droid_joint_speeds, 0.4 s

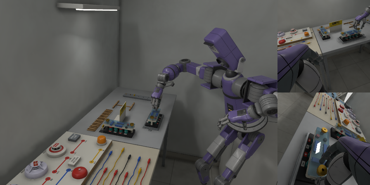R joints 117 96 -100 122 91 -43 -11, 409 -334 909, 0 1 -100, 83 56 1, 32, tips 15 23 125, 24 71 126, 6 71 125, -10 40 66. L joints 117 96 -75 115 129 -73 -13, 361 297 1062, -27 -32 -91, -76 64 0, 96, tips 15 12 123, 21 -106 124, 4 -106 125, -13 -107 122. Torso joints 400. Base. Camera 1233 985 1582, -42 -84 -35, -90 43 5

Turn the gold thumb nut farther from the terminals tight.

[-0.05, -0.46, 0.11, -0.79, 1.27, -0.88, -2.34, 0.66, 0.000, 0.000, 0.000, 0.000, 0.000, 0.000, 0.000, 0.000, 0.000, 0.000, 0.000, 0.000, 0.00, 0.00, 0.00, 0.00, 0.00, 0.00, 0.00, 0.00, 0.000, 0.000, 0.000, 0.000, 0.000, 0.000, 0.000, 0.000, 0.000, 0.000, 0.000, 0.000, 0.000, 0.000, 0.000, 0.000]
